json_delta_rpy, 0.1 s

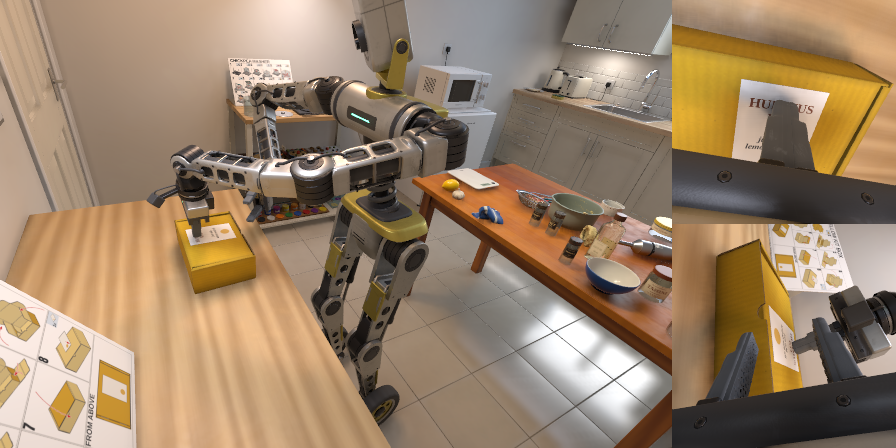R 358 -140 952, 69 71 -11, 13 2 99, 51. L 513 -112 938, -1 -17 -99, -7 -98 17, 0. Base. Camera 674 692 1466, -51 -68 -53, -83 55 10

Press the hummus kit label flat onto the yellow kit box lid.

{"right": {"position": {"x": -7.3, "y": -12.5, "z": 5.5}, "rotation": {"roll": 0.0, "pitch": 0.1, "yaw": 3.9}, "grip": 0.54}, "left": {"position": {"x": -7.8, "y": 1.3, "z": 1.5}}}
